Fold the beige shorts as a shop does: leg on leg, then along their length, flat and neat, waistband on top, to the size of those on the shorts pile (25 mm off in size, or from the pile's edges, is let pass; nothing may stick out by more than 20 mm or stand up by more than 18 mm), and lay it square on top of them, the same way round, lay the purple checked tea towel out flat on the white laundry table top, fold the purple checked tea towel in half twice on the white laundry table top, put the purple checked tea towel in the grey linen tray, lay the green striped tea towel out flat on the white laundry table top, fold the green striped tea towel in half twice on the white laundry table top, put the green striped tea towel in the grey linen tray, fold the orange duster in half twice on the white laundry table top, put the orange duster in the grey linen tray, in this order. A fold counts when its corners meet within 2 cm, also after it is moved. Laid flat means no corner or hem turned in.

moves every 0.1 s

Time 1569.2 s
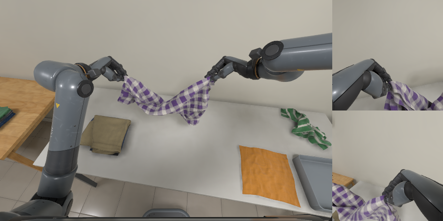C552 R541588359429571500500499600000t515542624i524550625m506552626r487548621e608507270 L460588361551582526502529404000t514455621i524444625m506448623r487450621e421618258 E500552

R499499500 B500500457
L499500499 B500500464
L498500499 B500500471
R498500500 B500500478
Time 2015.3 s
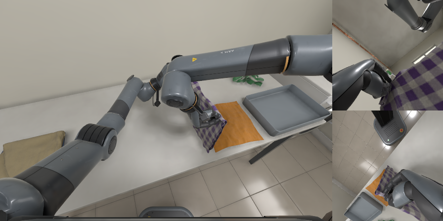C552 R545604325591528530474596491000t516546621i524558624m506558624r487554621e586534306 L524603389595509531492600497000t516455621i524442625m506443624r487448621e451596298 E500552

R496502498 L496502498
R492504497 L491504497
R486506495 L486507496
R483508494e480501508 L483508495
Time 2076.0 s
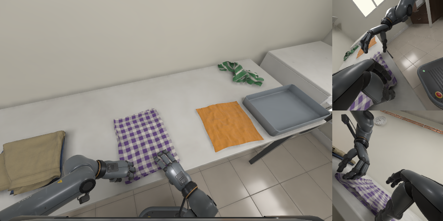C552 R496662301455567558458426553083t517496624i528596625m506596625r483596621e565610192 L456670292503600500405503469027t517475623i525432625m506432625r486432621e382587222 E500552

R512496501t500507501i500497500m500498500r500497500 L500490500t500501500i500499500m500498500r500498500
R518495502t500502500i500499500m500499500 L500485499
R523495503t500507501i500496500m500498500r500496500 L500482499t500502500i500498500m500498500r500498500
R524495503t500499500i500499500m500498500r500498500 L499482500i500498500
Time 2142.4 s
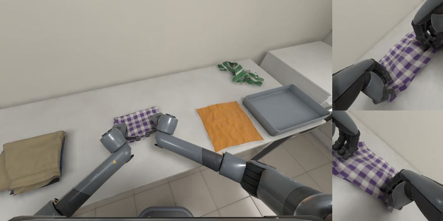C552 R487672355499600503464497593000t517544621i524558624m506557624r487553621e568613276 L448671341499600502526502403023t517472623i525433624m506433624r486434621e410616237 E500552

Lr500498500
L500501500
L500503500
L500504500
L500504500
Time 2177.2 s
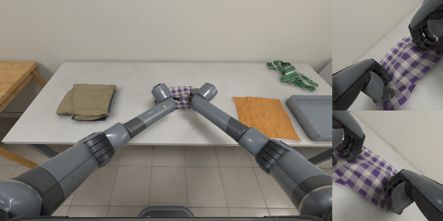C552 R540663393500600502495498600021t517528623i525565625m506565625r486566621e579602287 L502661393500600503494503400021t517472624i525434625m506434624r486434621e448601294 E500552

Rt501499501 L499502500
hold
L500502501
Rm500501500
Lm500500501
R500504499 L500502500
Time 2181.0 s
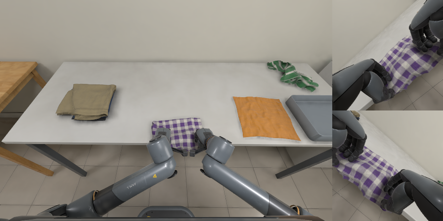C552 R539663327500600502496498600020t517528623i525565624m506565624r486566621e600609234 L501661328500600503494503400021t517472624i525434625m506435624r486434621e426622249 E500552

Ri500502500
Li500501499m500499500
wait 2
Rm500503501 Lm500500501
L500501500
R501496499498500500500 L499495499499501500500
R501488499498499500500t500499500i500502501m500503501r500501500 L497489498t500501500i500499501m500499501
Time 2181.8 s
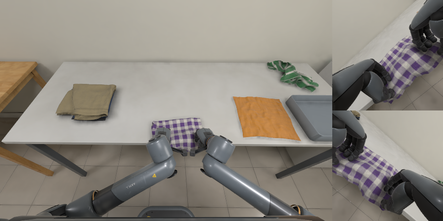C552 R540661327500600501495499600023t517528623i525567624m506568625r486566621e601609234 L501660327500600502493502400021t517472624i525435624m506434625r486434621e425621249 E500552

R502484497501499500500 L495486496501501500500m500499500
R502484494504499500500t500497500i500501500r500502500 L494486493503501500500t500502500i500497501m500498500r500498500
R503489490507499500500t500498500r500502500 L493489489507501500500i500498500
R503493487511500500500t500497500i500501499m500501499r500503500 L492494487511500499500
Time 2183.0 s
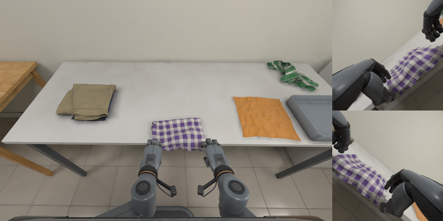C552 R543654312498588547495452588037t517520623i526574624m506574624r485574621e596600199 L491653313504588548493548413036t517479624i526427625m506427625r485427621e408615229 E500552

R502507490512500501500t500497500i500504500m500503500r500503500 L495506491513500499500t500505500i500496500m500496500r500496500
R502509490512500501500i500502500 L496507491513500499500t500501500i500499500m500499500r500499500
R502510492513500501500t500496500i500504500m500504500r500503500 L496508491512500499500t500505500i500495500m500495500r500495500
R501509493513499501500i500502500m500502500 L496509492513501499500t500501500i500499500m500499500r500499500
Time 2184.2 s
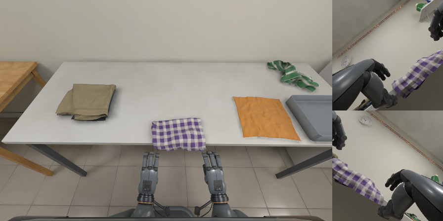C552 R544664307495546589497411546056t516510623i527583624m506583624r484583621e597605209 L488663307507545589497589455055t517489624i527418625m506417625r484417621e410616233 E500552

R499509501511500501500t500497500i500503500m500503500r500503500 L500509501511500499500t500504500i500496500m500496500r500496500
R500508502510500501500t500499500m500501500 L501508502510501500500t500502500i500498500m500498500r500498500
R501506502508500500500t500498500i500502500m500502500r500502500 L500506502507500500500t500503500i500497500m500498500r500497500
R500505501505500500500 L500505501505500499500
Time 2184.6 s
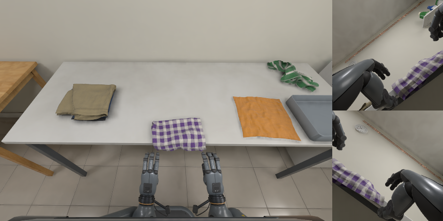C552 R544667308495533594498406533060t516508623i527585624m506585624r484585621e593610214 L488666308508533594497594467061t516492624i527415625m506415625r484414621e416619237 E500552

R499503500502500500500r500501500 Lm500499500r500499500
hold
R500500500500500500500
hold
R501500501t501499500i500501500m500501500r500502500 Lt500501500i500499500m500498500r500499500
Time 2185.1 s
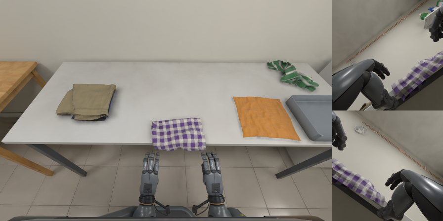C552 R544667308495532595498405532062t516508623i527586624m506586624r484586621e592611215 L489666308508531595498595469063t516493624i527414625m506414625r484414621e417620237 E500552

R501500502501500500500 L500501502502500500500
R501501504503500500500t500498500i500502500 L501502504504500500500t500503500i500497500m500497500r500497500
R501502506506500500500t500497500i500503500m500503500r500503500 L502504507505500500500t500504500i500497500m500497500r500496500
R501502508508500501500t500499500i500501500m500501500r500501500 L503505508507499500500i500497500
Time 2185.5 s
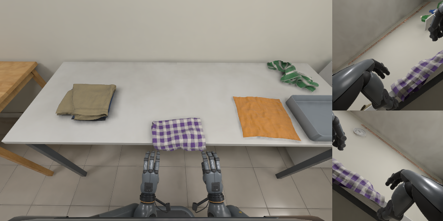C552 R544668310495525597498403525066t517505623i527588625m506588624r484589621e591613218 L489667311508525596498597475069t516496624i527411625m506411625r484410621e420621239 E500552

R500502509508500501500t500496500i500504500m500505500r500504500 L504505509508499500500t500505500i500496500m500496500r500495500
R501503509508500500500t500499500i500501500m500501500r500501500e492508519 L504505508508500499500r500497500
R501503509508500500500t500494500i500505500m500506500r500505500e493507522 L503505508508500499500t501505500i501495500m500494500r500495500
R501502509508500501500t500499500i500501500m500501500r500501500e492507521 L503505508507500500500m500496500
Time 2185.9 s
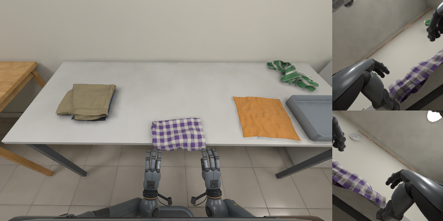C552 R544668314494513599499401513073t517502623i528591625m506592624r483592621e587617226 L491669314507512599499599488079t517501624i528406625m506406625r483406621e429623244 E500552

R501502508507500501500t500494500i500505500m500505500r500505500 L504505508506500500500t500504500i500495500m500495500r500495500
R501502507506500500500t500499500i500501500m500501500r500501500 L503505507506500499500
R501501505505500500500t500496500i500504500m500504500r500504500 L502503505505500500500t500503500i500497500m500497500r500497500
R500500503 L502502503503500500500
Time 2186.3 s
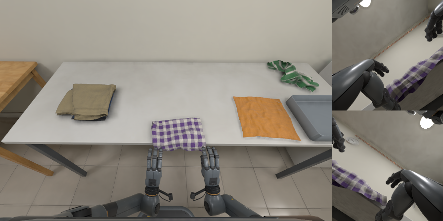C552 R545668316494505600500400505078t517499623i528594625m506594624r483594621e583619233 L492670317508505600499600495086t517505624i528402625m506402625r483402621e438624249 E500552

R500500501501500500500
hold
hold
hold
R500500502 L500500502
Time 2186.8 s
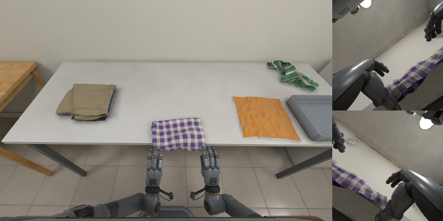C552 R545668317494504600500400504082t517497623i528596625m506596624r483596621e582620234 L492670317507503600500600497088t517506624i528401625m506401625r483401621e440624250 E500552

R500500504 L500500504
R500500506 L500500507
R501500507 L500500508
R501500507 L500500508
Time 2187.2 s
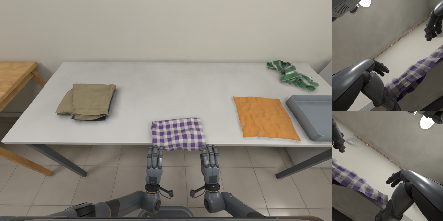C552 R545668319494504600500400504082t517497623i528596625m506596624r483596621e582620235 L492670320507503600500600497088t517506624i528401625m506401625r483401621e441624251 E500552

R500500507 L500500508
R500499506500501501500 L500500509
R500499506m500499500r500499500 L500500509500501500500i500499500
R500499507500500500500 L500499508t500496501i500501500m500501500
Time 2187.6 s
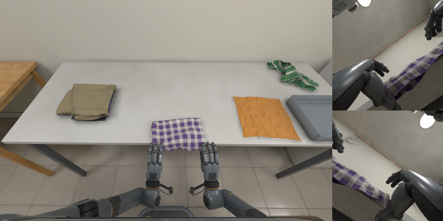C552 R545668322495504600500400504082t517497623i528596625m506596624r483596621e581620237 L492670324508503600500600497088t517506624i528401625m506401625r483401621e442623253 E500552

R500498507t500501500i500499500r500498500 L500499508t500499500m500502500r500501500
R500497507t500506501i500497501m500498501 L500498509t500498500i500501500m500501500r500502500
R500496506t500503500i500497500m500497500 L501498508t500493501i500504501m500502500r500504500
R500496504t500503500i500498500m500499500r500497500 L500498505t500498500i500503500m500503500
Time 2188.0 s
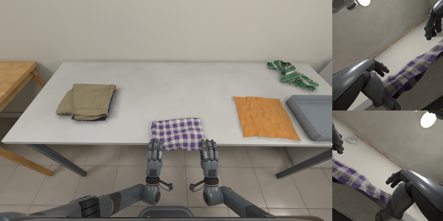C552 R545667325494504600500400504077t517501624i528594625m506594625r483595621e582620238 L492670327508503600499600497083t517502624i528403625m506403625r483403621e443623255 E500552

R500497501t500509501i500495500m500497500r501494500 L500497502t500497500i500502500m500502500r500504500
R500497500t500503500i500497500m500496500r500496500 L500497500t500490501i500505501m500504500r500503500
R500497499t500504500i500496500m500495500r500496500 L500497499t500500499i500501499m500504500r500503500
Ri500496500m500495500r500495500 L499497498t500501499i500502499m500505500r500504500
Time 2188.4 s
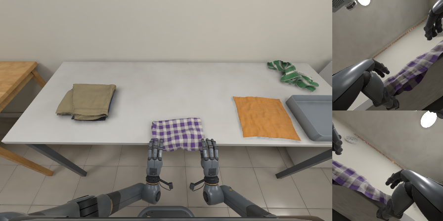C552 R545666325494504600500400504068t517506624i527590625m506591625r484590621e583619238 L492669328508503600500600497073t517496625i528407626m506406625r483407621e441623255 E500552

R500498499t500502500i500496500m500495500 L499497498t500501499i500504499m500505500r500504500
R500498499t500503500i500496500m500495500r500495500 L500497497t500499499m500505500r500504500
R500499499i500496500m500495500r500495500 L500497497t500497500i500505500m500505500r500504500
R500499499t500503500i500496500m500495500 L500498498t500497500i500504500r500504500
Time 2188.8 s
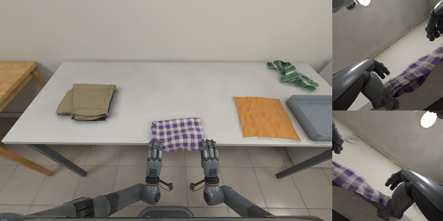C552 R545665325494504600500400504060t517508624i527585625m506584625r484584621e583619237 L492667327508504600500600496068t517496624i527411625m506413625r484412621e438623254 E500552

R500499499t500503500i500496500 L500498499t500496500i500504500
Rt500503500 L500499499i500502500
Rt500501500i500499500r500498500 Lt500499500m500501500r500503500
Rt500506500i500496500m500497500r501494500 Lt500494500i500504500m500504500r501507500
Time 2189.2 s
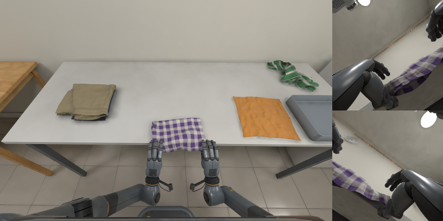C552 R545665325494504600500400504054t517511624i527581625m506581625r484581621e584619237 L492667326508504600499600496062t517493624i527415625m506414625r484415621e438623254 E500552

Rt500501500i500499500m500501500r500500499 Lt500499500i500501500m500501500r500501500
Rt500502500i500498500m500499500r500497500 Lt500495500i500503500m500501500r500504500
Ri500501500r500502500 L500499499t500500499i500501500m500501500r500499500
Rt500502500i500498500m500497500r500498500 L500499498t500499500i500502500m500503500r500501500
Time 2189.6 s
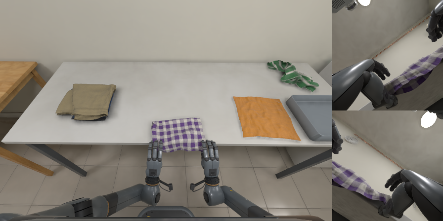C552 R545665325494504600500400504050t517513624i526579625m506580625r485579621e584619237 L492667326508503600500600497056t517490624i527417625m506416625r484419621e437623254 E500552

R500499499m500499500r500496500 L500498497t500499500m500501500r500503500
Rt500507499i500495499m500498499r500495500 L500498497t500493500i500504500m500502500r500505500
R499499498t500504500i500496500m500496500r500497500 L500498497t500495500m500504500r500502500
Ri500498500m500498500r500496500 L500498497m500502500r500503500
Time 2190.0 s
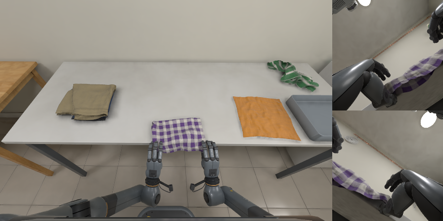C552 R545665324494504600500400504044t517517624i526576624m506578624r485575621e584619236 L492666325508504600500600497051t517486624i527420625m506418625r485422621e436623253 E500552

Rt500507499i500496500m500497500r500496500 L500499496i500502500m500502500
R500500500501500500500t500504500i500496500m500497500 L500499496t500496500i500505500m500506500r500505500
Rt500504500i500495500m500495500r500498500 L500499497
R500499499t500503500i500495500r500497500 L500500498t500496500i499505500m500506500r501506500
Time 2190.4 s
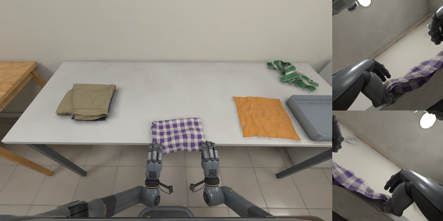C552 R545665324494503600500400503033t517522623i526571625m506573624r485571621e584619237 L492665323508504600500600496041t517482624i526425625m506425625r485426621e435623252 E500552

R500500499t500504500m500495500r500497500 L500500498t500496500i499506500m500505500
Rt500504500i500495500m500495500r500495500 L501500497t500496500m500506500r500506500
Rt500504500m500495500 Lt500496500i499506500m500506500
R500501499t500504500i500495500m500495500r500495500 L500499498t499496500i499506500m500506500r500505500
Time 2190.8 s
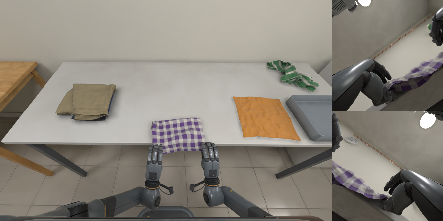C552 R545665324494503600500400503025t517526624i525567625m506568624r486567621e584619236 L492666322508504600500600496031t517478624i526430625m506431625r486432621e435623251 E500552

Rt500504500m500495500 Lt499496500
R500501500t500504500i500495500m500495500r500496500 L500500498t500495500i499506500m500506500r500505500
R500501500t500504500m500496500r500497500 Lt500495500
R500501500t500502500i500498500m500499500r500495500 L500501499t500495500i499506500m500506500r501506500
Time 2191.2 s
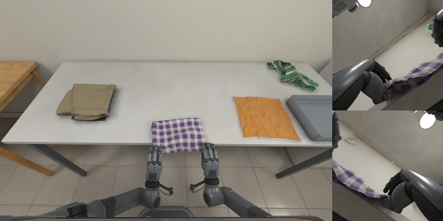C552 R545665324494503600500400503014t517531624i525561625m506562624r486562621e583619237 L492665322508504600500600496019t517473624i525438625m506438625r486437621e435623251 E500552

R500501499t500507498i500496499m500498499r501494500 Lt500495500
R500501499t501513496i499493498m500496499 L500500499t500495500i499506500m500505500r501506500
R500502500t501515495i499491497m500495498 L500501499t500495500i499506500m500506500r501506499
Rr500498500 Lt500495500i499507500m500506500r501506499
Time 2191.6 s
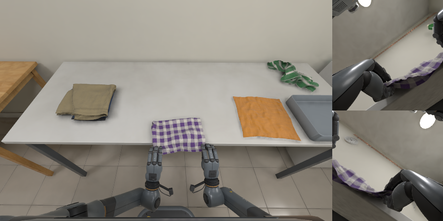C552 R545666323494503600500400503001t517540621i524556624m506558623r487556621e583619237 L492666321508504600499600496007t517467624i524444625m506444625r487444621e435623251 E500552

Lt500495500i499507499m500506499r501506500
Rm500498500 Lt500494499i499507498m500506499r500505500
Rr500499500 Lt500494500m500506500r500505500
R500501499 Lt500495500
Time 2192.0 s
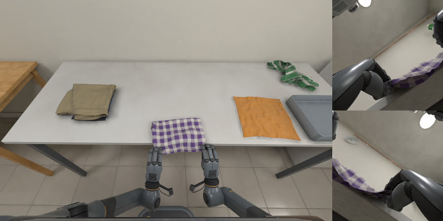C552 R545666324494503600500400503000t517540621i524557624m506557623r487555621e583619237 L492666321508503600500600497000t517465624i524449625m506449625r487450621e435623251 E500552

Rt501508497i499493498r500499500 Lt501492497i500505498m500503498
Rm500498499 Lt502484495i499510497m500505497
Rr500499500 Lt502479492i499513495m500507495
Rt501509497 Lm500507496
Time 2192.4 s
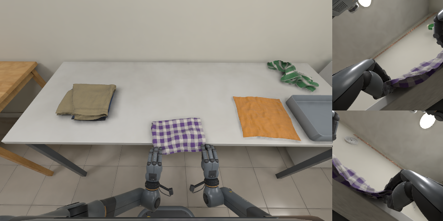C552 R545666323494503600500400503000t517540621i524556624m506557623r487554621e583620237 L492666321508503600500600497000t516463624i524450625m506450626r487452621e435623251 E500552

Rm500497499 Lt503480493
hold
hold
Rr500499500
Ri499492497
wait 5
R501494501497500499500 L499494501497499500500
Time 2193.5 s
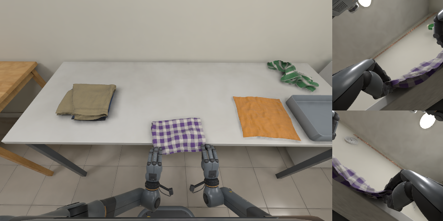C552 R545666323494504600500400504000t517540621i524556624m506557623r487552621e583620237 L492666321508504600500600496000t515463624i524450625m506450625r487452621e435623251 E500552

R502487501494499499500 L499486503494499500500
R501478502492499500500 L498478505492500500500
R501472504489500499500 L498471508490500501500
R501469509488500499500e527481480 L497467513489500501500
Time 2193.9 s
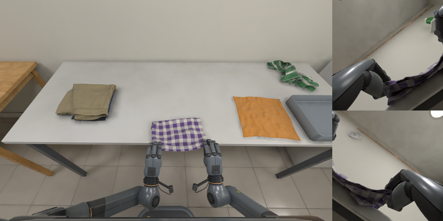C552 R546656325494519598498402518000t517540621i524556624m506556623r487552621e594614230 L491656325507518598499598482000t515463624i524450625m506450625r487452621e422621248 E500552

R502467514489500499500e523481485 L497466517489500501500
R501466519489500500500e520483491 L498466520489500501500
R501466522489499500500t501510497e517485494 L498466523488500500500
R501466523489499499500e514487496 L499467524488500500500
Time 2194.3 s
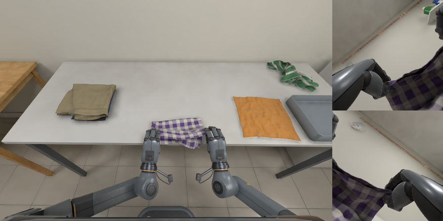C552 R547642334494535593498407535000t517540622i524556624m506556623r487552621e602606225 L491642333507536593498593464000t515463624i524450625m506450625r487452621e411616247 E500552

R501466523489500499500 L499467524489500501500
R500467523490500499500 L499468524491500501500
R499469522491500499500m500497499 L500469524491500501500
R500469523491500500500 L500469525491499501500
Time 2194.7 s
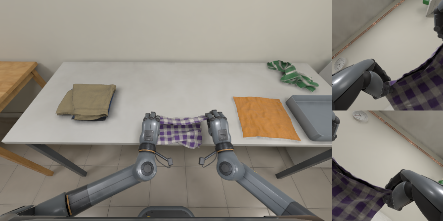C552 R547629344495550586496413550000t517540622i524556624m506556624r487552621e605604224 L491628344507550586496586450000t515463624i524450625m506450625r487452621e408614248 E500552

R500469524491500500500 L500469526491499500500
R500470525492500499500 L500470526492500500500
R500470525492501499500e488513513 L500471525492500501500e508501516
R500469524492501500500e500503525 L499470525491499501500e509500520
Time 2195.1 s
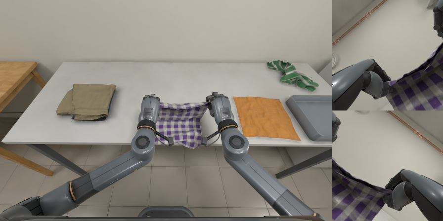C552 R547616355495561579496421561000t517540622i524556624m506556623r487552621e600608227 L491615355506561579495579439000t515463624i524450625m506450625r487452621e411615253 E500552

R500469523491500500500 L499470524491499500500e510499523
R501470522491500499500 L500470522491499501500e509497525
R501470520491501499500 L501469520491500501500e510495528
R500468518491501499500 L500467518491500500500e510493530
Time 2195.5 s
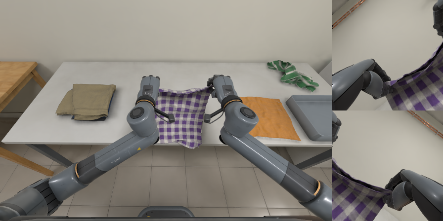C552 R547602364495571570496430571000t517540622i524556624m506556623r487552621e608602244 L491602364505571570495570429000t515463624i524450625m506450625r487452621e415614264 E500552

R499466516491500499500 L499466517491500500500e511490531
R499466516491500499500 L499466517491500501500e512488532
R500466516491501500500 L500466516491500501500e513485533
R501465515491501500500 L501465515491499500500e514483534
